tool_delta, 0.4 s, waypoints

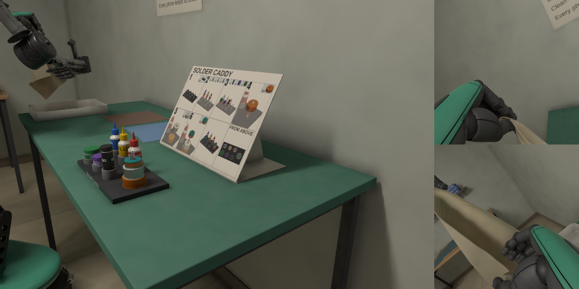R -767 112 1478, -97 24 -1, -1 -1 100, 36, tips 15 22 124, 21 72 125, 4 72 125, -13 73 122, -28 75 109. L -828 -52 1539, 44 80 41, -35 57 -74, 0, tips 15 -42 125, 22 -52 126, 4 -45 124, -12 -47 122, -27 -49 110. Base. Camera 334, 0 30 95, 100 0 0

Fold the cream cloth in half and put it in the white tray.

R500501528500500500501t500500500i500500500m500500500r500501500l500500500 L500500500t505464480i496524488m501507496r500499500l500500500 B500500500
